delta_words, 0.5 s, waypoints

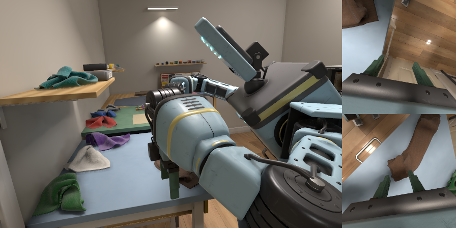R -17 317 821, -12 94 -33, -27 -35 -90, 49. L -19 299 448, 0 100 0, 28 0 -96, 77. Base. Camera 1162, -1 25 97, 100 5 0

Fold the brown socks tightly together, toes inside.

R right 4 down 7 away 14 tipnear 7 tipleft 2 L right 0
